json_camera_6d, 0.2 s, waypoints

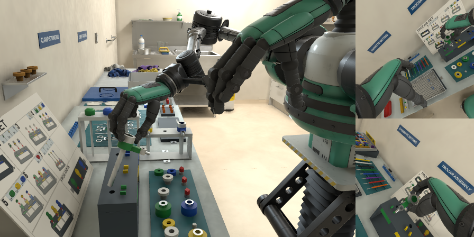R -106 37 639, -36 93 6, -73 -24 -64, 25, tips 15 27 124, 24 67 126, 6 66 125, -10 43 56, -22 42 51. L 109 -25 406, -2 95 32, 99 -2 11, 96, tips 15 12 123, 21 -106 124, 4 -106 125, -13 -107 122, -28 -104 102. Base. Camera 483, 2 -95 -32
{"right": {"position": [-0.106, 0.037, 0.639], "rotation": [0.587, 0.271, -0.763, -0.727, -0.239, -0.644], "gripper": 0.025, "thumb": [0.015, 0.027, 0.124], "index": [0.024, 0.067, 0.126], "middle": [0.006, 0.066, 0.125], "ring": [-0.010, 0.043, 0.056], "little": [-0.022, 0.042, 0.051]}, "left": {"position": [0.109, -0.025, 0.406], "rotation": [-0.108, -0.321, 0.941, 0.994, -0.018, 0.108], "gripper": 0.096, "thumb": [0.015, 0.012, 0.123], "index": [0.021, -0.106, 0.124], "middle": [0.004, -0.106, 0.125], "ring": [-0.013, -0.107, 0.122], "little": [-0.028, -0.104, 0.102]}, "base": [0.000, 0.000, 0.000]}

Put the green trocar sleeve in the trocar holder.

{"right": {"position": [-0.106, 0.046, 0.642], "rotation": [0.594, 0.263, -0.760, -0.722, -0.242, -0.648], "gripper": 0.010, "thumb": [0.016, 0.037, 0.121], "index": [0.023, 0.061, 0.124], "middle": [0.006, 0.062, 0.124], "ring": [-0.010, 0.043, 0.056], "little": [-0.021, 0.041, 0.051]}, "left": {"position": [0.109, -0.024, 0.405], "rotation": [-0.108, -0.322, 0.941, 0.994, -0.018, 0.108], "gripper": 0.096, "thumb": [0.015, 0.012, 0.123], "index": [0.021, -0.106, 0.124], "middle": [0.004, -0.106, 0.125], "ring": [-0.013, -0.107, 0.122], "little": [-0.028, -0.104, 0.102]}, "base": [0.000, 0.000, 0.000]}
